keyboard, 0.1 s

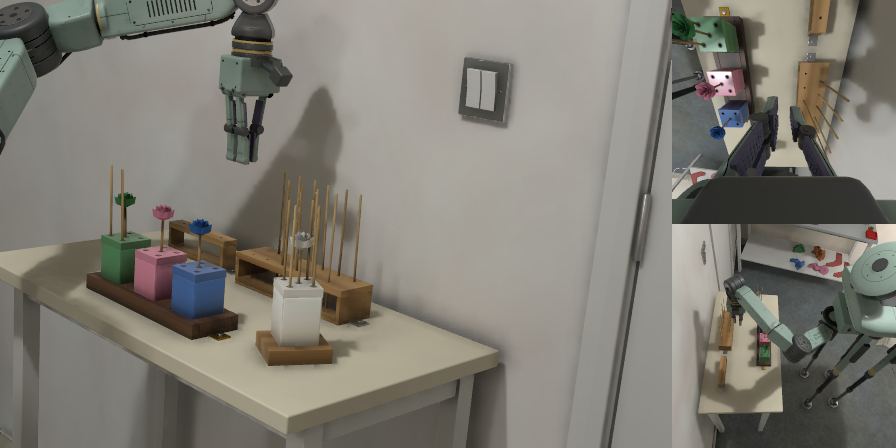R -120 283 1628, -1 100 -1, 72 1 70, 15. Base. Camera 520, 2 23 97, 100 -8 0

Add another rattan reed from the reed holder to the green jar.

> d18 f3 w2
